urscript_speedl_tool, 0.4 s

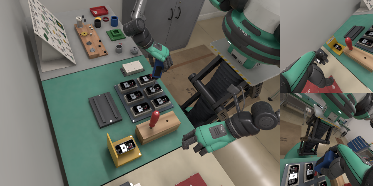R 152 589 596, 11 99 1, 98 -11 -14, 36, tips 14 21 124, 23 72 126, 4 73 125, -13 66 122, -27 67 109. L 253 575 237, 0 100 3, 98 0 20, 54, tips 15 -12 124, 23 -81 125, 6 -81 126, -10 -40 66, -21 -40 59. Base. Camera 1584, 9 80 59, 99 -11 0

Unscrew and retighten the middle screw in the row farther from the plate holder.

speedl(in_tool([0.001, -0.006, 0.000, 0.00, 0.07, -0.69]), a=5) # right
rq_move(200) # right
set_thumb([0.000, 0.000, 0.000]) # right
set_index([0.000, 0.000, 0.000]) # right
set_middle([0.000, 0.000, 0.000]) # right
set_ring([0.002, -0.004, 0.000]) # right
set_little([0.000, 0.000, 0.000]) # right
speedl(in_tool([0.000, 0.000, 0.000, 0.00, 0.00, 0.00]), a=5) # left
rq_move(112) # left
set_thumb([0.000, 0.000, 0.000]) # left
set_index([0.000, 0.000, 0.000]) # left
set_middle([0.000, 0.000, 0.000]) # left
set_ring([0.000, 0.000, 0.000]) # left
set_little([0.000, 0.000, 0.000]) # left
set_base([0.000, 0.000, 0.000])
